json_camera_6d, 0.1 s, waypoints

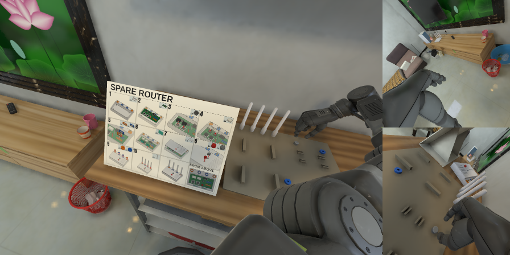R 477 34 668, -7 70 71, -99 -14 4, 16, tips 15 25 124, 15 69 126, 7 44 74, -10 40 66, -22 39 60. L -496 227 10, -7 70 71, 75 50 -42, 96, tips 15 12 123, 21 -106 124, 4 -106 125, -13 -107 122, -28 -104 102. Base. Head -39 40. Camera 529, 7 -70 -71
{"right": {"position": [0.477, 0.034, 0.668], "rotation": [-0.130, 0.697, -0.705, -0.989, -0.142, 0.041], "gripper": 0.016, "thumb": [0.015, 0.025, 0.124], "index": [0.015, 0.069, 0.126], "middle": [0.007, 0.044, 0.074], "ring": [-0.010, 0.040, 0.066], "little": [-0.022, 0.039, 0.060]}, "left": {"position": [-0.496, 0.227, 0.010], "rotation": [0.652, -0.505, 0.565, 0.755, 0.502, -0.423], "gripper": 0.096, "thumb": [0.015, 0.012, 0.123], "index": [0.021, -0.106, 0.124], "middle": [0.004, -0.106, 0.125], "ring": [-0.013, -0.107, 0.122], "little": [-0.028, -0.104, 0.102]}, "base": [0.000, 0.000, 0.000], "head": [-0.686, 0.700]}

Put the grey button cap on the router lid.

{"right": {"position": [0.475, 0.047, 0.682], "rotation": [-0.130, 0.697, -0.705, -0.989, -0.142, 0.041], "gripper": 0.016, "thumb": [0.015, 0.025, 0.124], "index": [0.015, 0.069, 0.126], "middle": [0.006, 0.044, 0.074], "ring": [-0.010, 0.040, 0.066], "little": [-0.021, 0.040, 0.059]}, "left": {"position": [-0.496, 0.228, 0.009], "rotation": [0.655, -0.505, 0.562, 0.752, 0.506, -0.422], "gripper": 0.096, "thumb": [0.015, 0.012, 0.123], "index": [0.021, -0.106, 0.124], "middle": [0.004, -0.106, 0.125], "ring": [-0.013, -0.107, 0.122], "little": [-0.028, -0.104, 0.102]}, "base": [0.000, 0.000, 0.000], "head": [-0.676, 0.696]}
